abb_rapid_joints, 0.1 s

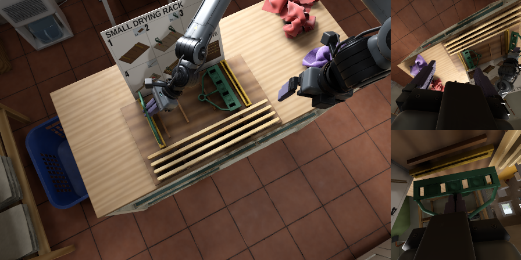R joints 59 26 -81 63 -19 -37 -82, 740 -180 1008, 74 0 -67, 6 100 6, 7. L joints 119 31 -99 122 -74 23 -122, 385 73 1288, 2 -13 -99, 81 -58 9, 94. Torso joints 763. Base. Camera 732 174 1880, -12 -24 -96, -89 45 0
T_ROB_R: MoveAbsJ [59.0,26.5,-81.0,63.5,-19.1,-37.4,-81.8], vmax, fine, tool0;
T_ROB_R: g_MoveTo 7.5;
T_ROB_L: MoveAbsJ [118.7,30.7,-98.7,122.1,-74.1,22.8,-121.7], vmax, fine, tool0;
T_ROB_L: g_MoveTo 94.0;
Set_torso [763.1];
Set_base [0.0,0.0,0.0];

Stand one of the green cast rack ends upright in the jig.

T_ROB_R: MoveAbsJ [59.2,25.1,-83.8,60.3,-17.0,-35.1,-85.3], vmax, fine, tool0;
T_ROB_R: g_MoveTo 0.0;
T_ROB_L: MoveAbsJ [118.7,30.7,-98.7,122.0,-74.0,22.8,-121.8], vmax, fine, tool0;
